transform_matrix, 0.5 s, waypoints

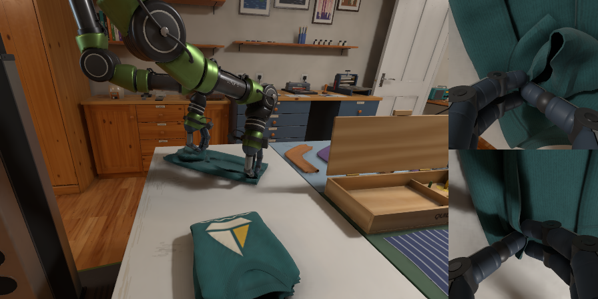R 571 -76 28, 12 12 -99, 67 72 17, 0, tips 0 -7 143, 12 7 145, -12 7 145. L 443 140 38, 17 9 -98, -86 -47 -19, 0, tips 0 7 143, 12 -5 144, -12 -6 145. Base. Camera 283 -655 362, 29 88 -37, 95 -30 3
right matrix: -0.732 0.671 0.121 0.571 0.681 0.722 0.123 -0.076 -0.005 0.172 -0.985 0.028; gripper: 0.000; thumb: 0.000 -0.007 0.143; index: 0.012 0.007 0.145; middle: -0.012 0.007 0.145
left matrix: 0.484 -0.859 0.168 0.443 -0.875 -0.475 0.093 0.140 0.000 -0.192 -0.981 0.038; gripper: 0.000; thumb: 0.000 0.007 0.143; index: 0.012 -0.005 0.144; middle: -0.012 -0.006 0.145
base: 0.000 0.000 0.000

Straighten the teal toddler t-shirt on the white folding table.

right matrix: -0.732 0.671 0.120 0.580 0.682 0.721 0.122 -0.066 -0.005 0.171 -0.985 0.030; gripper: 0.019; thumb: 0.000 -0.018 0.145; index: 0.012 0.018 0.146; middle: -0.012 0.017 0.146
left matrix: 0.484 -0.859 0.168 0.454 -0.875 -0.475 0.094 0.146 -0.001 -0.192 -0.981 0.040; gripper: 0.019; thumb: 0.000 0.018 0.145; index: 0.012 -0.016 0.146; middle: -0.012 -0.017 0.146
